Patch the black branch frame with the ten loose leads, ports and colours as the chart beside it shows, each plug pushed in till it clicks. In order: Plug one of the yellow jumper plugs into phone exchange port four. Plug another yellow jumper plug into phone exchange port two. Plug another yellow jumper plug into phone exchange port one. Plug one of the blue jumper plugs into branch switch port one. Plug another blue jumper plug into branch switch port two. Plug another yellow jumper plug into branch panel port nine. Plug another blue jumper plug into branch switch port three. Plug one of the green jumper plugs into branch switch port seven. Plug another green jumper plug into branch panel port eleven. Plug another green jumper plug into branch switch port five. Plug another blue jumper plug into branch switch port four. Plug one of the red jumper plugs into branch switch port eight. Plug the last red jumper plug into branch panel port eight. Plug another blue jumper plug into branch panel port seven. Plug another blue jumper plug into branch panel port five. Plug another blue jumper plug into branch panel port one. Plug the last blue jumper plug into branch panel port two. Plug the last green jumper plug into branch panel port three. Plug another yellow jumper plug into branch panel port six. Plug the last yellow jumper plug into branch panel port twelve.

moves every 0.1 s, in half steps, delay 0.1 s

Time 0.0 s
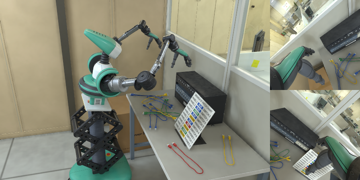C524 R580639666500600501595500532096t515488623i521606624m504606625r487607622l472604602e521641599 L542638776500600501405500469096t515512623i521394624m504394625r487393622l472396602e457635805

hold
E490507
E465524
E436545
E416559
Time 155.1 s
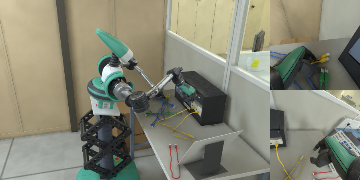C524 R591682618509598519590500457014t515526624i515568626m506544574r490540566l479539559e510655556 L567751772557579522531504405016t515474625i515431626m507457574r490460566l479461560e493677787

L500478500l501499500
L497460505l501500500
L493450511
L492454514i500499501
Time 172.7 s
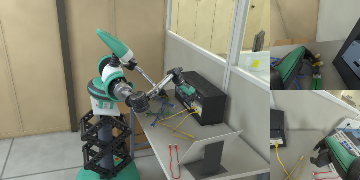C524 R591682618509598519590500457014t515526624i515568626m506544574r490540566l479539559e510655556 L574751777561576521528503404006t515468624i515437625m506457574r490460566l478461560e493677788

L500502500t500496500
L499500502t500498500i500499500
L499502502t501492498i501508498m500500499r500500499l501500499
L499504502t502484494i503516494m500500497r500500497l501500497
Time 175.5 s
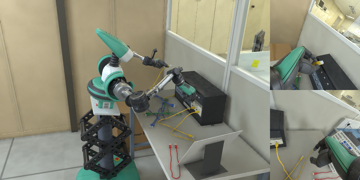C524 R591682619509598519590500457014t515526624i515568626m506544574r490540566l479539559e510655556 L569667752590544500502497400000t515463624i516440625m507455563r490457556l478458550e480652795

L471342476498512477500
L460350479497514479500
L453364483497514481500
L449380489495512480500
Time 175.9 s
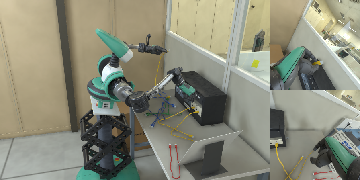C524 R591682618509598519590501457014t515526624i515568626m506544574r490540566l479539559e510655556 L563634747595530491492495400000t515463624i516440625m507455563r490457556l478458550e475644795

L450396493495512480500
L452410496496512482500
L452422496496512482500
L453430496494512482500e464494505
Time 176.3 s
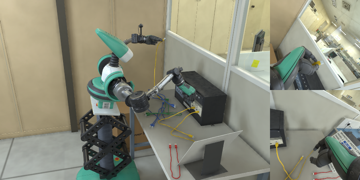C524 R591682618509598519590500457014t515526624i515568626m506544574r490540566l479539559e510655556 L552613746597517482483494402000t515463624i516440625m506455563r490457556l478458550e468640796

L462438496494510482500
L470448496495510486500
L485458496498508491500
L495468497500504494500
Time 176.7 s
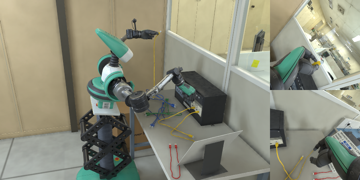C524 R591682618509598519590500457014t515526624i515568626m506544574r490540566l479539559e510655556 L545601744597506475475492403000t514463624i516440625m507455563r490457556l478458550e463639797

L501482498499502496500
hold
hold
hold
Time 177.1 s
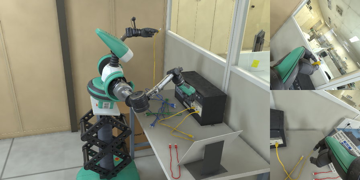C524 R591682618509598519590500456014t515526624i515568626m506544574r490540566l479539559e510655556 L545597744596503473474493404000t514463624i516440625m507455563r490457556l478458550e463639797

hold
hold
hold
L498498499
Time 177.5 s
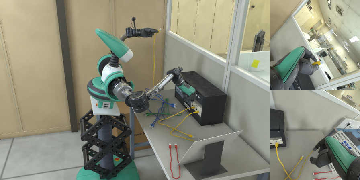C524 R591682618509598519590500457014t515526624i515568626m506544574r490540566l479539559e510655556 L545598744596503473474493404000t514463624i516440625m507455563r490457556l478458550e463639797

Lt505478491
hold
hold
hold
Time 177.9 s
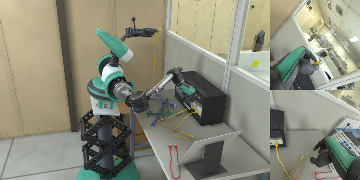C524 R591682618509598519590500457014t515526624i515568626m506544574r490540566l479539559e510655556 L545597744596503473474493404000t515463624i516440625m506455563r490457556l478458550e463639797

hold
hold
hold
hold
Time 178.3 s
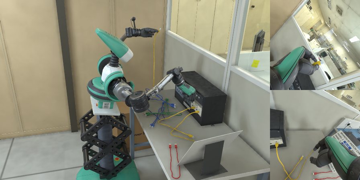C524 R591682618509598519590500457014t515526624i515568626m506544574r490540566l479539559e510655556 L545597744596503473474493404000t515463624i516440625m507455563r490457556l478458550e463639797

hold
hold
hold
hold
hold
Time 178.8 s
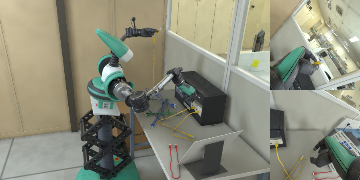C524 R591682618509598519590500457014t515526624i515568626m506544574r490540566l479539559e510655556 L545597744596503473474493404000t515463624i516440625m507455563r490457556l478458550e463639797

hold
hold
hold
hold
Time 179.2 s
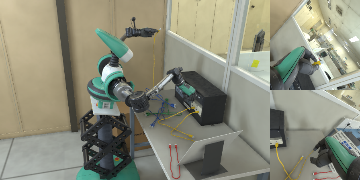C524 R591682618509598519590500457014t515526624i515568626m506544574r490540566l479539559e510655556 L545597744596503473474493404000t515463624i516440625m507455563r490457556l478458550e463639797

hold
hold
hold
hold
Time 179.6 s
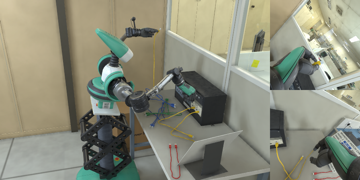C524 R591682618509598519590500457014t515526624i515568626m506544574r490540566l479539559e510655556 L545597744596503473474493404000t515463624i516440625m507455563r490457556l478458550e463639797

hold
hold
hold
hold
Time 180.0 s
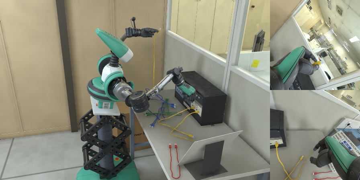C524 R591682618509598519590500457014t515526624i515568626m506544574r490540566l479539559e510655556 L545597744596503473474493404000t515463624i516440625m507455563r490457556l478458550e463639797

hold
hold
hold
hold
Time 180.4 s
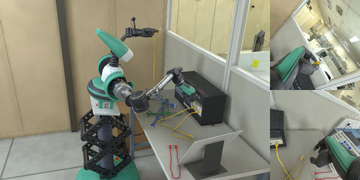C524 R591682618509598519590500457014t515526624i515568626m506544574r490540566l479539559e510655556 L545597744596503473474493404000t515463624i516440625m506455563r490457556l478458550e463639797

hold
hold
hold
hold
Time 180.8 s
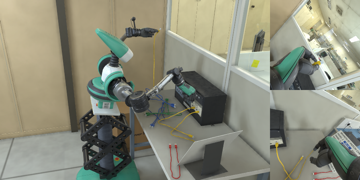C524 R591682618509598519590500457014t515526624i515568626m506544574r490540566l479539559e510655556 L545597744596503473474493404000t516463624i516440625m507455563r490457556l478458550e463639797

hold
hold
hold
hold
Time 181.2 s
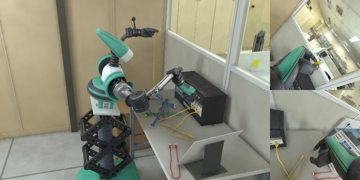C524 R591682618509598519590500457014t515526624i515568626m506544574r490540566l479539559e510655556 L545597744596503473474493404000t516463624i516440625m507455563r490457556l478458550e463639797

hold
hold
hold
hold
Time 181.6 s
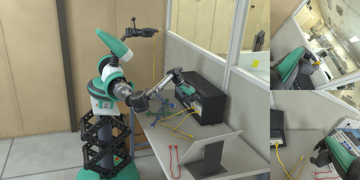C524 R591682618509598519590500457014t515526624i515568626m506544574r490540566l479539559e510655556 L545597744596503473474493404000t516463624i516440625m507455563r490457556l478458550e463639797

hold
hold
hold
hold
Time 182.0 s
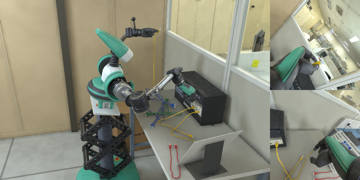C524 R591682618509598519590500457014t515526624i515568626m506544574r490540566l479539559e510655556 L545597744596503473474493404000t516463624i516440625m507455563r490457556l478458550e463639797

hold
hold
hold
hold
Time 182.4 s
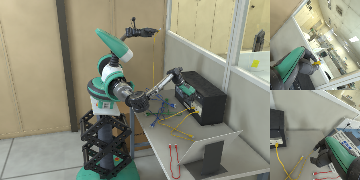C524 R591682618509598519590500457014t515526624i515568626m506544574r490540566l479539559e510655556 L545597744596503473474493404000t516463624i516440625m507455563r490457556l478458550e463639797

hold
hold
hold
hold
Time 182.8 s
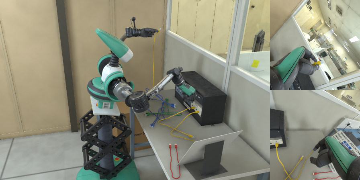C524 R591682618509598519590500457014t515526624i515568626m506544574r490540566l479539559e510655556 L545597744596503473474493404000t516463624i516440625m507455563r490457556l478458550e463639797

hold
hold
hold
hold
